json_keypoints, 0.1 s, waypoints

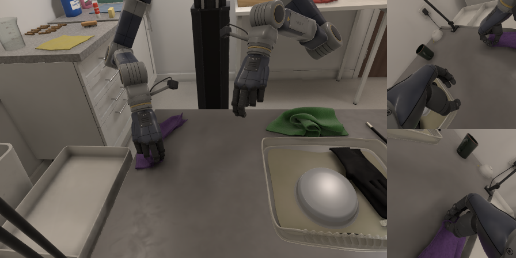R 542 -123 776, 1 0 -100, 92 39 1, 1, tips 15 38 124, 24 52 126, 6 55 125, -10 40 66, -21 39 59. L 469 120 893, 0 0 -100, -94 34 0, 36, tips 15 -22 124, 24 -72 125, 6 -72 126, -10 -41 66, -21 -39 59. Base. Camera 1062 78 1267, -79 -14 -60, -11 99 -8
{"right": {"points": [541.2, -123.0, 895.9, 532.3, -126.8, 775.8, 551.9, -118.5, 776.0], "thumb": [15.2, 37.6, 124.4], "index": [24.1, 52.2, 125.7], "middle": [6.5, 55.5, 125.2], "ring": [-9.8, 40.1, 66.4], "little": [-21.3, 38.6, 59.4]}, "left": {"points": [469.0, 120.1, 1012.5, 442.5, 129.3, 892.6, 494.8, 110.2, 892.5], "thumb": [15.0, -21.6, 124.1], "index": [24.1, -72.3, 125.5], "middle": [6.4, -72.1, 125.6], "ring": [-9.9, -40.7, 65.7], "little": [-21.4, -39.4, 59.3]}, "base": [0.0, 0.0, 0.000]}

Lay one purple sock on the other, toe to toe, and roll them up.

{"right": {"points": [538.9, -122.9, 892.1, 530.1, -126.5, 772.1, 548.6, -118.8, 772.2], "thumb": [15.2, 41.5, 124.4], "index": [24.1, 46.2, 124.7], "middle": [6.5, 50.5, 125.2], "ring": [-9.9, 40.2, 66.5], "little": [-20.6, 39.5, 58.7]}, "left": {"points": [468.9, 119.8, 1012.6, 442.7, 130.0, 892.6, 494.9, 110.1, 892.6], "thumb": [14.9, -22.3, 124.5], "middle": [6.4, -71.0, 125.5], "ring": [-9.9, -40.7, 65.8], "little": [-20.8, -39.5, 58.6]}, "base": [0.1, -0.4, 0.001]}
